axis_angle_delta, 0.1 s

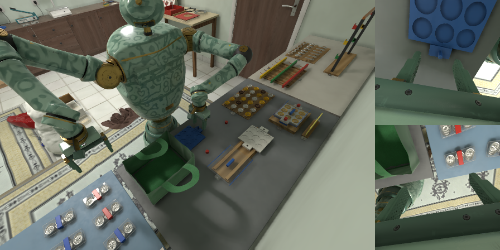R 310 -456 215, 0 0 -100, 0 -100 0, 110. L 351 45 42, 0 1 -100, -100 -2 0, 58. Base. Camera 811 -423 741, -53 44 -73, 68 73 -6

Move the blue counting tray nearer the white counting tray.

right position: 0.0 0.0 0.0
left position: -0.1 -0.1 -0.2; rotation: -0.53 -0.34 0.78 0.2
base: 0.0 0.0 0.0
